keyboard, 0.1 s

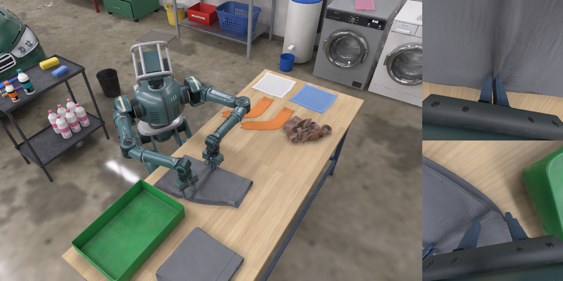R -172 1290 961, 2 100 3, -80 3 -60, 51. L -46 1334 1155, -1 100 -1, -83 -1 56, 5. Base. Camera 1350, -3 69 72, 100 4 0

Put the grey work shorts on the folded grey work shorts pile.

R> q3 L> x4
